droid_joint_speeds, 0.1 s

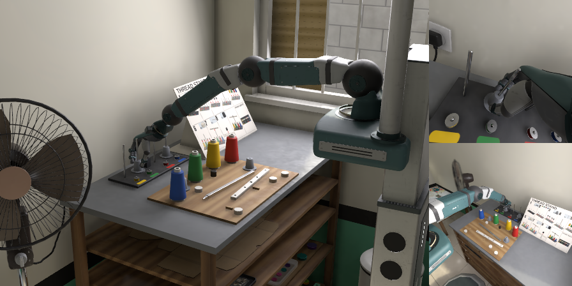R joints 1 86 41 12 26, 841 18 47, 12 27 -96, 93 -37 1, 32, tips 15 23 124, 24 70 125, 7 70 125. Torso joints 737. Base. Camera -328 1674 846, 43 -84 -34, -89 -46 0

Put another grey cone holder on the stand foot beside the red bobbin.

[0.00, -0.15, 0.17, -0.01, 0.00, 0.66, 0.000, 0.000, 0.000, 0.000, 0.000, 0.000, 0.000, 0.000, 0.000, 0.002, 0.000, 0.000, 0.00]
